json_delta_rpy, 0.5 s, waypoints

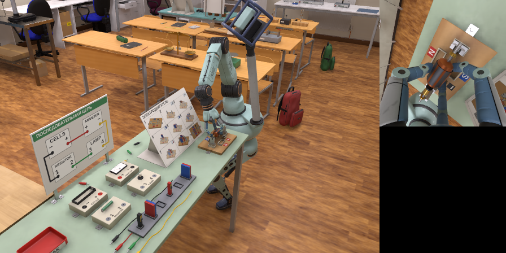R 263 370 76, -23 26 -94, 57 -75 -34, 41, tips 0 -29 145, 24 14 145, -25 13 145. Base. Camera 1026 1785 1054, -34 -79 -51, -92 39 1

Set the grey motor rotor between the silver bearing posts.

{"arm": {"position": {"x": 1.8, "y": -0.8, "z": -10.0}, "rotation": {"roll": 0.1, "pitch": -0.4, "yaw": 0.0}, "grip": 0.19, "thumb": {"thumb_x": 0.0, "thumb_y": 24.4, "thumb_z": -11.7}, "index": {"index_x": -24.8, "index_y": -18.7, "index_z": -15.8}, "middle": {"middle_x": 25.3, "middle_y": -19.3, "middle_z": -16.0}}, "base": {"forward": -0.5, "left": 0.1, "turn_left": 0.0}}
